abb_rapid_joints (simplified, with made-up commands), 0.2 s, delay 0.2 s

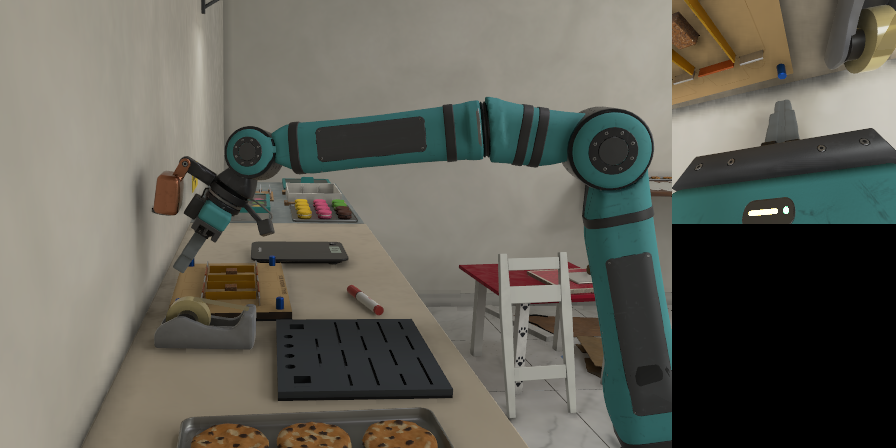R joints 34 9 90 10 50 -19, 744 -425 97, 51 -18 -84, 33 94 0, 0. Base. Camera 999 682 404, -43 -88 -20, -90 43 3
MoveAbsJ [34.1,8.6,89.5,10.5,50.0,-19.2], v10, fine, tool0;
g_MoveTo 0.0;
Set_base [0.0,0.0,0.0];

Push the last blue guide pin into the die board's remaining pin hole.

MoveAbsJ [39.6,5.9,86.2,13.1,57.2,-24.3], v300, fine, tool0;
g_MoveTo 50.0;
Set_base [-0.1,0.2,0.0];
